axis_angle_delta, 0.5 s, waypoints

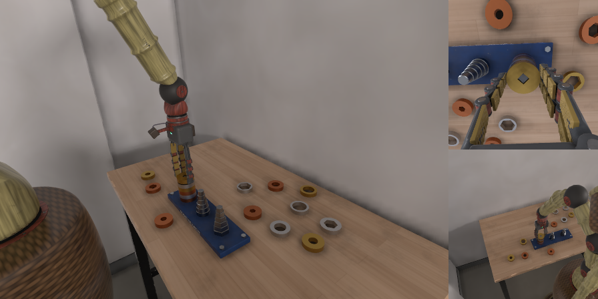R 504 -51 114, -1 0 -100, 31 95 -1, 57. Base. Camera 3 -643 533, 70 58 -41, 62 -79 -6

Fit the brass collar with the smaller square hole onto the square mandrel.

position: 0.0 0.0 -0.4; rotation: 0.13 -0.99 -0.02 0.1; gripper: 7.2
